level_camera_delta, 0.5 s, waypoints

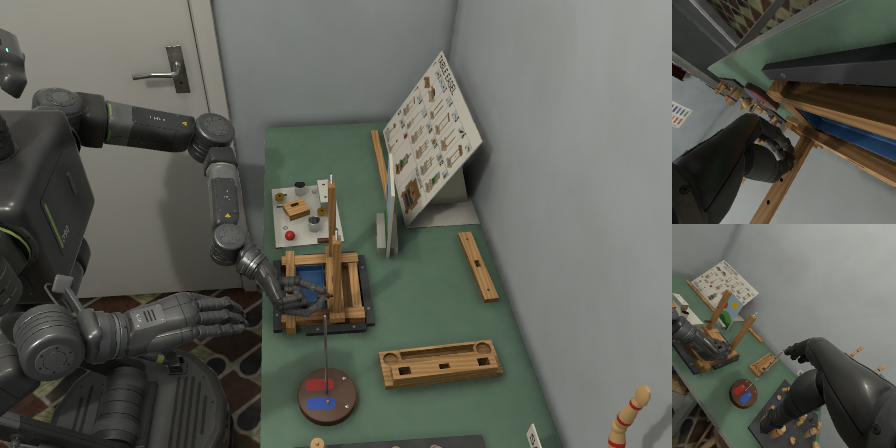R -200 708 478, 37 91 21, 79 -42 44, 96, tips 15 -12 123, 21 106 124, 4 106 125, -13 107 122, -28 104 102. L -36 930 725, 100 2 2, -1 -50 87, 2, tips 14 -38 124, 24 -56 126, 6 -55 125, -11 -43 56, -22 -42 52. Base. Camera 1021, 0 71 71, 100 0 0

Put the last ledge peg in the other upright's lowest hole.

R500500500r500499500 L508500500500500500498t503492498i498508497m500501499r500500500l501500501 B500500500
